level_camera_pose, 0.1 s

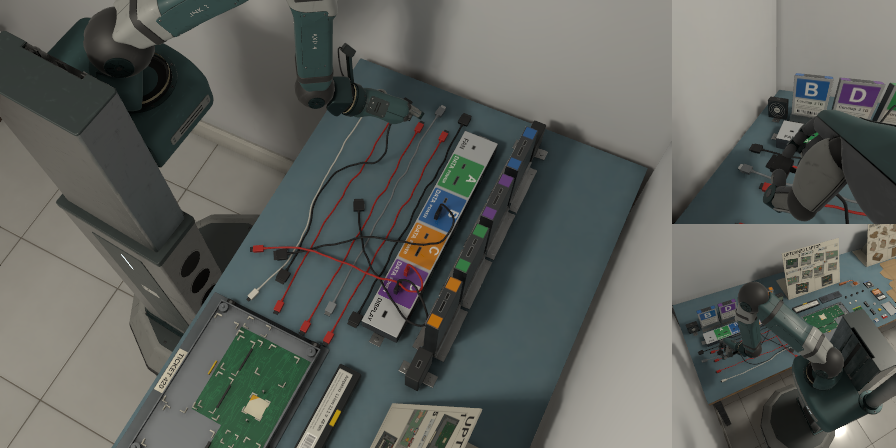R 46 1327 930, 34 78 52, 84 -1 -54, 10, tips 18 30 106, 18 64 108, 6 45 63. Base. Camera 1431, -7 89 45, 100 7 0
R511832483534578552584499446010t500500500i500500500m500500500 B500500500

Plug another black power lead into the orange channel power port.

R511832483534578552584499446000t500503498i501494497m500499501 B462500503
